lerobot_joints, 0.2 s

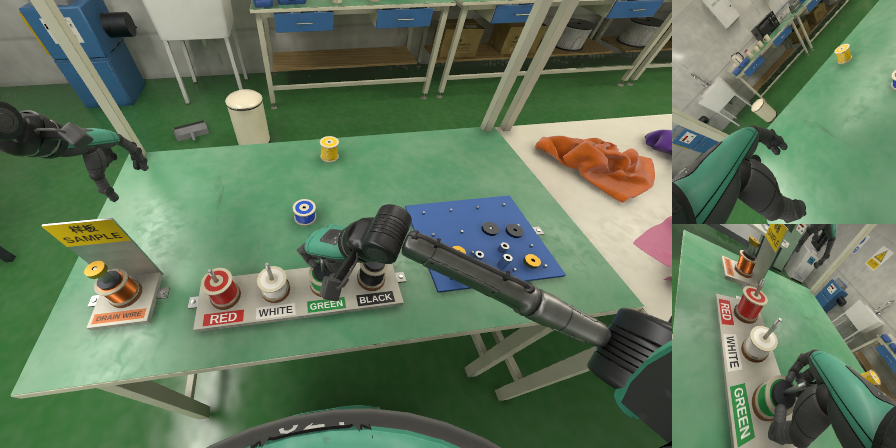R joints 24 37 -51 118 33 -64 14, 385 -28 58, -1 0 -100, 71 71 0, 20, tips 17 23 107, 17 70 108, 6 45 63, -10 43 56, -22 42 51. L joints 46 54 -36 84 65 -62 -2, 585 343 169, 1 0 -100, -96 29 -1, 74, tips 15 -2 125, 23 -91 125, 7 -91 125, -10 -40 66, -22 -39 59. Torso joints 337. Base. Head -8 49. Camera 96 -11 569, 62 -9 -78, -13 -99 1
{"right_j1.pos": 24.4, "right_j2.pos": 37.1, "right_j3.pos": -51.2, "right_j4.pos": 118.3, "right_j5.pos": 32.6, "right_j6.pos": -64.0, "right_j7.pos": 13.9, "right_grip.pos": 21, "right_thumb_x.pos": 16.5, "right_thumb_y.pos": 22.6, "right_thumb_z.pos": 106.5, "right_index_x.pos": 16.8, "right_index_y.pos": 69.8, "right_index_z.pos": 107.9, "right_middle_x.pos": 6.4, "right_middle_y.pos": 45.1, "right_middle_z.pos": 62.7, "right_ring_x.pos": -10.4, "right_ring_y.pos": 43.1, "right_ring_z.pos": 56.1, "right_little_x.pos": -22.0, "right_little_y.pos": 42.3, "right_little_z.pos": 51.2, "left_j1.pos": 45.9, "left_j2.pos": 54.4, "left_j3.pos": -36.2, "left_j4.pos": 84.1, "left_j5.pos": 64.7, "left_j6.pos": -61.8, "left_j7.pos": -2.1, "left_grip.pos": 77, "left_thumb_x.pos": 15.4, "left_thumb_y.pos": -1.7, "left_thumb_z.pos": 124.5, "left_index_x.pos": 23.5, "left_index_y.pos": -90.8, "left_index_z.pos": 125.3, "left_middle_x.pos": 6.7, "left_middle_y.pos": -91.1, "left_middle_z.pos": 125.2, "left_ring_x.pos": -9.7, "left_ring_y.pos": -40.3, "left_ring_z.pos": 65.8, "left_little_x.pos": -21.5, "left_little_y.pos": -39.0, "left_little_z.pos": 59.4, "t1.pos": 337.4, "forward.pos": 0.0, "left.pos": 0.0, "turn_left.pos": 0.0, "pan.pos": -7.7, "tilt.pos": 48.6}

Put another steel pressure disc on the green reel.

{"right_j1.pos": 24.4, "right_j2.pos": 37.1, "right_j3.pos": -51.2, "right_j4.pos": 118.3, "right_j5.pos": 32.5, "right_j6.pos": -64.1, "right_j7.pos": 13.9, "right_grip.pos": 5, "right_thumb_x.pos": 15.5, "right_thumb_y.pos": 27.6, "right_thumb_z.pos": 104.5, "right_index_x.pos": 17.8, "right_index_y.pos": 62.8, "right_index_z.pos": 104.9, "right_middle_x.pos": 6.4, "right_middle_y.pos": 44.5, "right_middle_z.pos": 63.1, "right_ring_x.pos": -10.5, "right_ring_y.pos": 43.4, "right_ring_z.pos": 56.0, "right_little_x.pos": -21.5, "right_little_y.pos": 41.9, "right_little_z.pos": 51.3, "left_j1.pos": 45.9, "left_j2.pos": 54.5, "left_j3.pos": -36.2, "left_j4.pos": 84.1, "left_j5.pos": 64.7, "left_j6.pos": -61.8, "left_j7.pos": -2.1, "left_grip.pos": 77, "left_thumb_x.pos": 15.4, "left_thumb_y.pos": -2.4, "left_thumb_z.pos": 124.5, "left_index_x.pos": 23.4, "left_index_y.pos": -91.0, "left_index_z.pos": 125.3, "left_middle_x.pos": 6.7, "left_middle_y.pos": -91.3, "left_middle_z.pos": 125.2, "left_ring_x.pos": -9.8, "left_ring_y.pos": -40.2, "left_ring_z.pos": 65.9, "left_little_x.pos": -21.4, "left_little_y.pos": -39.1, "left_little_z.pos": 59.3, "t1.pos": 337.4, "forward.pos": -0.2, "left.pos": 0.0, "turn_left.pos": 0.0, "pan.pos": -7.8, "tilt.pos": 48.5}
